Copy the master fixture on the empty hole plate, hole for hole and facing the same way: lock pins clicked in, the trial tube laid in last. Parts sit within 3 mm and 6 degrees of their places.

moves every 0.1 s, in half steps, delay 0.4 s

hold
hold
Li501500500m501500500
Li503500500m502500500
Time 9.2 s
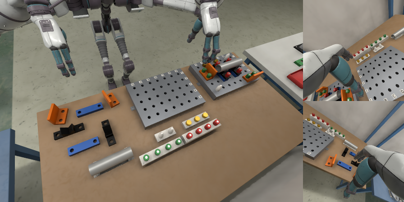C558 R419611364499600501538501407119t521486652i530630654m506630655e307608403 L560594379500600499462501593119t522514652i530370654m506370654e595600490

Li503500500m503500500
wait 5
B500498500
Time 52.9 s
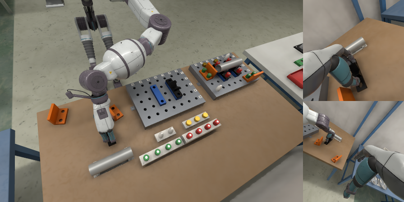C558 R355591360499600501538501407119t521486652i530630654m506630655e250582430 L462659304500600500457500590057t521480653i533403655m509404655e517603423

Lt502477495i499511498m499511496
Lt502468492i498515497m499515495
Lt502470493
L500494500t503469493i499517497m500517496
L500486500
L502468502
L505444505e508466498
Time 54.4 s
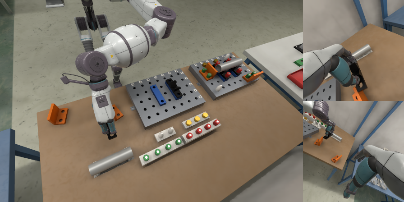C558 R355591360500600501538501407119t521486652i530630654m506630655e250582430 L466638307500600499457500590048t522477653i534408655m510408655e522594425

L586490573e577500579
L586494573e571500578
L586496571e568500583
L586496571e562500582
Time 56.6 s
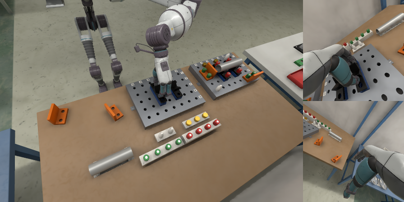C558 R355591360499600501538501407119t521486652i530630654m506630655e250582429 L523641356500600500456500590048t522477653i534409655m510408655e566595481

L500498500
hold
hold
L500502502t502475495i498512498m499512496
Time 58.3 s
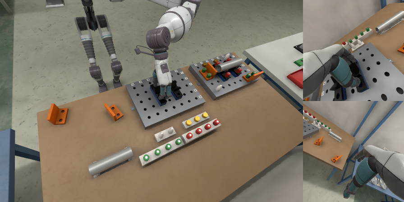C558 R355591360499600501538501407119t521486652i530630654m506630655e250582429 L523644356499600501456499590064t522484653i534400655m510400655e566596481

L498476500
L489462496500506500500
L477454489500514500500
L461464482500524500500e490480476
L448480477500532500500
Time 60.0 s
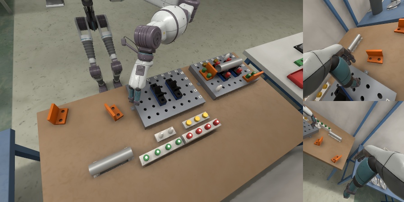C558 R355591360499600500538501407119t521486652i530630654m506630655e250582429 L493635343501600501518499598066t522485653i534399655m509398655e558594464

L439516475498536500500e466510457
L441518474498534500500
L445522475500532500500
L450528479500530502500
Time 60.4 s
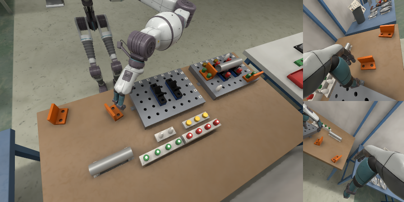C558 R355591360499600500538501407119t521486652i530630654m506630655e250582429 L480637337501600500544499590066t522485653i534399655m509398655e552597455

L461532482500524502500
L473532488500518500500
L486524493498510500500
L494518499
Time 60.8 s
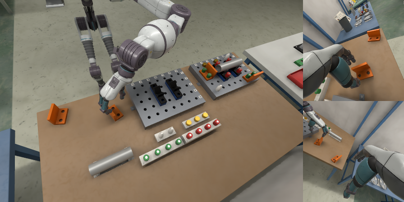C558 R355591360499600500538501407119t521486652i530630654m506630655e250582429 L468641331501600500565500576066t522485653i534399655m509398655e544600445

L500510500
L500504500
hold
hold
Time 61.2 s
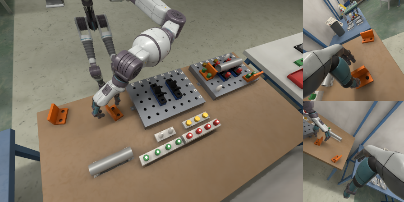C558 R355591360499600501538501407119t521486652i530630654m506630655e250582429 L462647328500600500575500566066t522485653i534399655m509398655e538604440

L500506500t500497500i499504500m500504500
L502514500t500493500i499507500m500508500
L502520500t500490500i500510500m500510500
L500522500t500489500i500511500m500511500e500502500
L500518500t500490500i500511500m500511500
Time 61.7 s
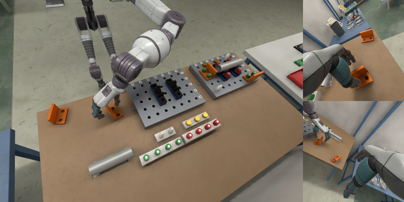C558 R355591360499600501538501407119t521486652i530630654m506630655e250582430 L462648328500600499575501566066t522485653i534399655m509398655e538605440

L500510500t500492500i500505500m500506500
L500504500t500497500i500504500m500504500
Lt500501500i500501500
Lt500496499i500504499m500503499
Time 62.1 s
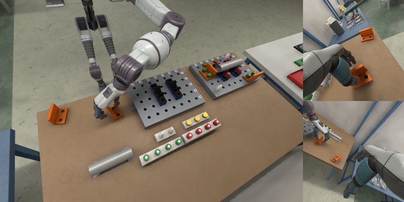C558 R355591360499600501538501407119t521486652i530630654m506630655e250582430 L462652328500600499575501566046t522476654i534409655m509409655e538607441

Lt500498500i500501500m500500499
Li500502500m500502500
Lt499497500i500504500m500504500
Lt499495500i500505500
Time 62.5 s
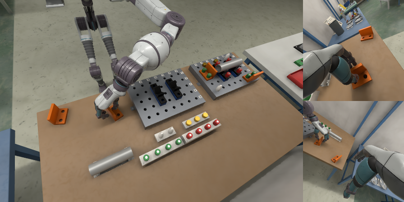C558 R355591360499600501538501407119t521486652i530630654m506630655e250582430 L462653328500600499575501566033t522470654i534416655m509417655e538607441

L500500500502500500500t500495500i500505500m500505500
Lt500495500i500505500m500505500
Lt500495500i500505500m500505500
Lt500495500i500505500m500505500
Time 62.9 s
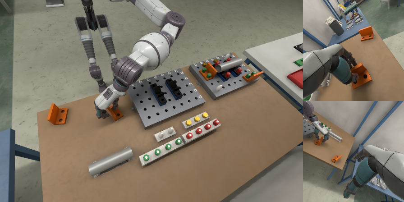C558 R355591360499600501538501407119t521486652i530630654m506630655e250582430 L462653328500600499575501566026t521466653i534420654m509420654e538607441

Lt500495500i500505500m500505500
Lt500495500i500505500m500505500
Lt500495498i499503499m500502499
Lt502483494i498507497m500507496
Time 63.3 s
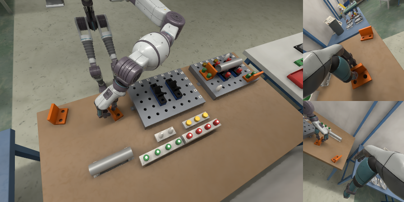C558 R355591360499600501538501407119t521486652i530630654m506630655e250582430 L462653328500600500575500566013t521460653i534426655m509426654e538607440

Lt503472488i497512494m499512493
L500498502t504470488i498514494m499514493
L500490500t503470488i498515494
L502480500t503471488m499514493
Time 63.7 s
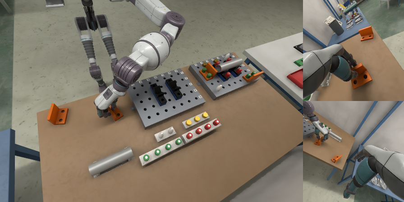C558 R355591360499600501538501407119t521486652i530630654m506630655e250582430 L462653328500600500575500566008t521457653i534429655m509428655e538607440

L513462501500496500500
L528450506500490500500
L551440509500482500500
L572440510500476500500
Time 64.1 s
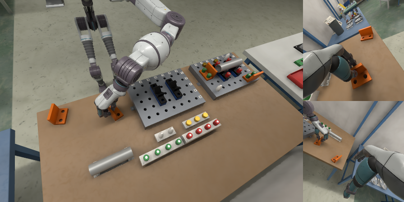C558 R355591360499600501538501407119t521486652i530630654m506630655e250582430 L462653328500600500575500566006t522455653i534429654m509429654e538607441

L587440511500474500500e545462545
L591444514500472500500e546460549
L594450516500470500500e542468548
L598454515500468500500e537476547
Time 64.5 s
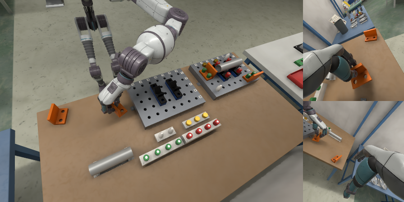C558 R355591360500600501538501407119t521486652i530630654m506630655e250582430 L469643329500600500568500573006t522455653i534429654m509429654e542602443

L600458514500468500500e535474547
L600460514500468498500e533472548
L598460515502468498500e529474545
L598460515502468500500e526476543
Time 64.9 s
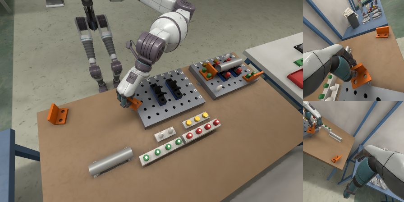C558 R355591360500600501538501407119t521486652i530630654m506630655e250582430 L489632332500600499552501586006t522455653i534429654m509429654e551595453

L602468514500466500500e524482542
L604482515500466498500e525484546
L604490517500466498500
L606498517500466498500
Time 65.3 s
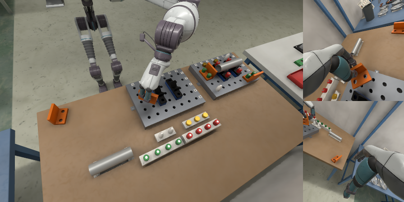C558 R355591360499600501538501407119t521486652i530630654m506630655e250582430 L509623336500600500530500595006t522455653i534429654m509429654e558590463

L604506515500466500500
L604516515500466500500e514502534
L604522515500466498500e513496532
L602524516500466498500
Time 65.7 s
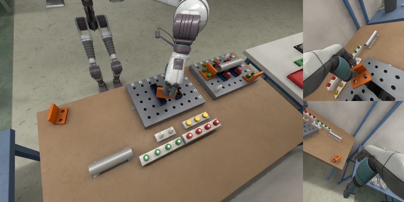C558 R355591360499600501538501407119t521486652i530630654m506630655e250582429 L531620339500600499506501600006t522455653i534429654m509429654e563587472

L600532516502468500500
L593534514500470500500
L579544513500474498500
L560550511500480498500e505510511
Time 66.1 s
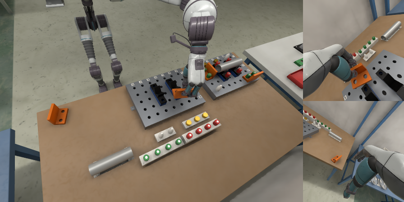C558 R355591360499600501538501407119t521486652i530630654m506630655e250582430 L553624343499600499481501598006t522455653i534429654m509429654e566587480

L538548506500486498500
L521542503500492498500
L509532502
L502518502
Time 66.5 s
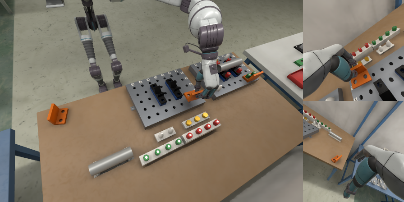C558 R355591360499600500538501407119t521486652i530630654m506630655e250582430 L572632346499600499461500592006t522455653i534429654m509429654e568590484

L500506500
hold
hold
hold
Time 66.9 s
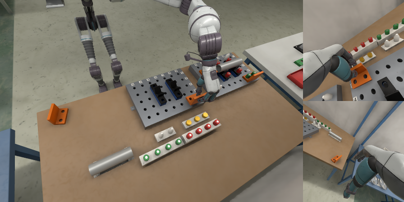C558 R355591360499600501538501407119t521486652i530630654m506630655e250582429 L576640346500600499457500590006t522455653i534429654m509429654e568593485

L500502500500498500500
L498506500
L498510500
L500508500
L500506500
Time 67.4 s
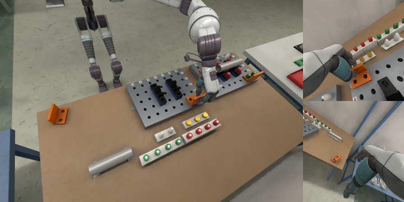C558 R355591360499600501538501407119t521486652i530630654m506630655e250582429 L576641346500600499457501590006t522455653i534429654m509429654e568593485

hold
L498500500
hold
L500500500t504471488m498515492
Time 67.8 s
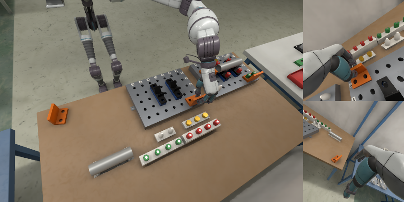C558 R355591360499600501538501407119t521486652i530630654m506630655e250582429 L576643346500600499456501590006t522455653i534429654m509429654e568594485

hold
L500502500t503478492i498511496m499511495
Lt501492498i499504499m500504499
Lt500501500i500499500m501500500
Lm500499500
Li500499500
Lt500500499m500499500
Lt500502500i500497500m500497500
Lt500507500i500493500m500492500
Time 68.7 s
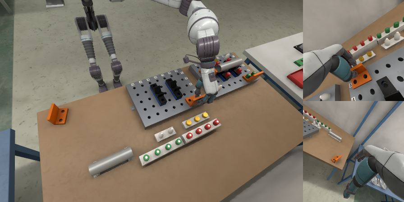C558 R355591360499600500538501407119t521486652i530630654m506630655e250582429 L576643346500600499456501590009t522457653i534428655m509428655e568595485

Lt500510500i500489499m500490499
Li500492500m500492500
Lt500505500
hold
L500498500
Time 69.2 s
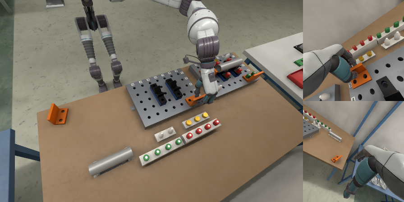C558 R355591360499600501538501407119t521486652i530630654m506630655e250582429 L576644346500600499456501590016t521460653i534424654m509424655e568595485

L500488500
L498472500
L485452499502504500500
L468438495502510500500e498470490
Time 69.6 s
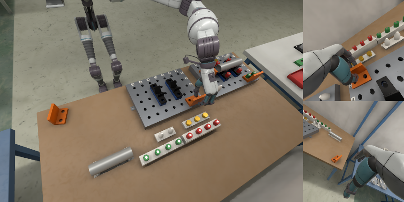C558 R355591360499600501538501407119t521486652i530630654m506630655e250582429 L576644346500600499456501590032t521468653i534416654m509416655e568595485

L436442490500520500500
L409456488500526500500
L395478487500532500500
L390492486500534500500e493496479
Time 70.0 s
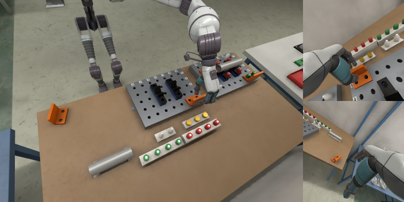C558 R355591360499600501538501407119t521486652i530630654m506630655e250582429 L575638347500600499457500590032t521469653i534416654m509416655e568593485

Re500500500 L388504486500534502500
L386504487500534502500
L386506487500534502500
L386510487500534500500
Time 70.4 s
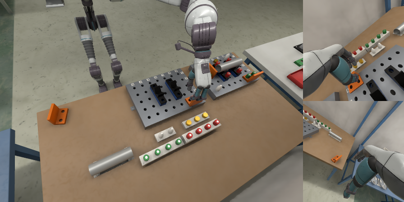C558 R355591360499600501538501407119t521486652i530630654m506630655e250582430 L558629344501600499473501596032t521469653i534416654m509416655e567590482

L388508484500534500500
L388506486500534502500e478510456
L388508486500534502500e475508452
L386508487500534502500e472506451
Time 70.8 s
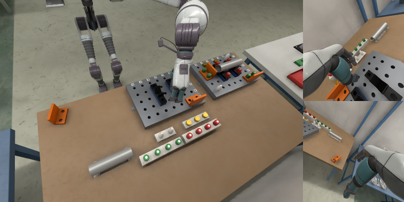C558 R355591360499600501538501407119t521486652i530630654m506630655e250582429 L534630341501600499498501600032t521469653i534416654m509416655e565590476

L386508487500534502500e470508449
L388508486500534502500e468506448
L388508486500534500500
L388506486500534500500
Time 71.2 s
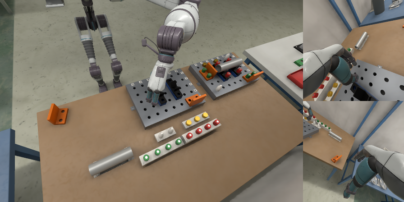C558 R355591360499600501538501407119t521486652i530630654m506630655e250582430 L511631338501600499522501598032t521469653i534416654m509416655e560592467

L386506487500534502500
L388508486500534502500e449510438
L388508486500534500500e448508442
L388506486500532500500e441506438
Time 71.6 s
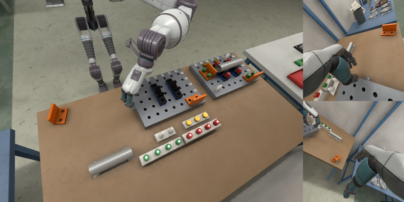C558 R355591360499600501538501407119t521486652i530630654m506630655e250582429 L487633335501600499545500589032t521469653i534416654m509416655e553594456

L386506487500532502500e437510438
L386506487500534502500e433512441
L388508486500534500500e427510441
L388508486500534500500e421508440
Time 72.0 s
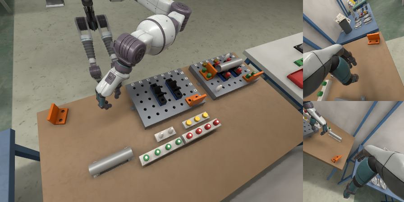C558 R355591360499600501538501407119t521486652i530630654m506630655e250582429 L464634332501600499566500575032t521469653i534416654m509416655e543596443

L387508489500534500500e418512445
L386508487500534500500e412510446
L388510486500532500500e406508447
L390512486500532500500e404508454
